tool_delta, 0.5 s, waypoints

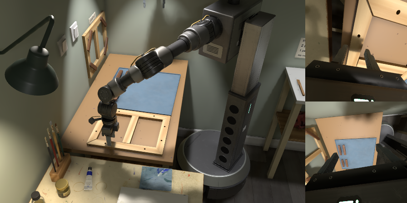R 14 711 1897, 0 100 0, 100 0 -2, 110. L -207 1110 1092, 0 100 0, 18 0 98, 50. Base. Camera 1163, 0 62 79, 100 -1 0

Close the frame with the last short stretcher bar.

R500500500 L499500540500500500500 B500500500
